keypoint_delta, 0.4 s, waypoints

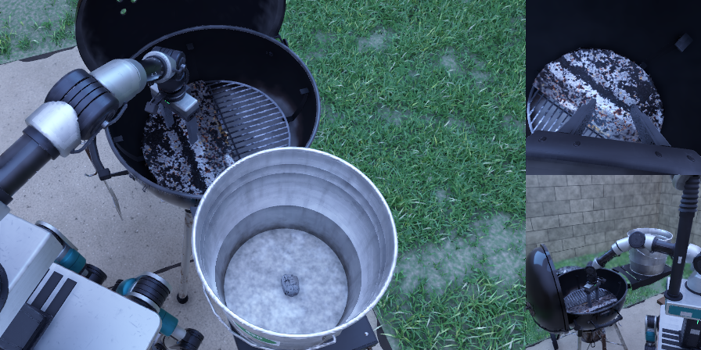R -219 1200 836, 0 100 0, -78 0 63, 80. Camera 1858, 1 87 50, 100 -1 0

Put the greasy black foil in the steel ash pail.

R501571501500501502499501502
